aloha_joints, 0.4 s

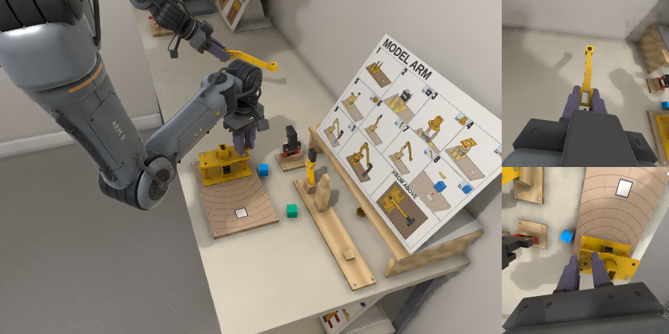R joints 5 -4 -47 87 16 -94 -82, 353 44 105, 0 -1 -100, -92 -40 0, 25. L joints 56 82 -123 115 28 -25 75, 393 398 179, 74 -9 -67, -12 -99 0, 22. Torso joints 594. Base. Camera 140 -680 793, 21 67 -71, 95 -30 1
[0.971, 1.425, -2.140, 2.000, 0.481, -0.436, 1.315, 0.24, 0.089, -0.061, -0.816, 1.527, 0.272, -1.638, -1.432, 0.27, 0.594, 0.000, 0.000, 0.000]

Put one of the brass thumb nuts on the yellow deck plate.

[0.970, 1.425, -2.140, 2.000, 0.484, -0.436, 1.314, 0.00, 0.079, -0.066, -0.804, 1.510, 0.266, -1.611, -1.438, 0.00, 0.594, 0.000, 0.000, 0.000]
